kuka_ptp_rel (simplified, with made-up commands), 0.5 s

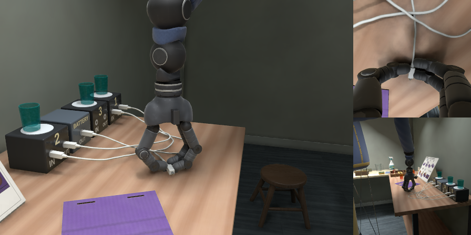R joints 98 -8 -125 104 -51 2 -49, 531 214 4, -6 2 -100, -37 -93 0, 5, tips 0 -15 158, 15 11 159, -15 13 160. Torso joints 759. Camera 11 694 365, 68 -66 -31, -69 -72 2

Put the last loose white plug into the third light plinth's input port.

PTP_REL {A1 1.79, A2 0.76, A3 1.49, A4 1.13, A5 -0.79, A6 1.31, A7 1.95}
GRIP(0.0)
SET_thumb({thumb_x 0.0, thumb_y 1.0, thumb_z -0.7})
SET_index({index_x 0.0, index_y -1.0, index_z 0.1})
SET_torso({t1 3.6})
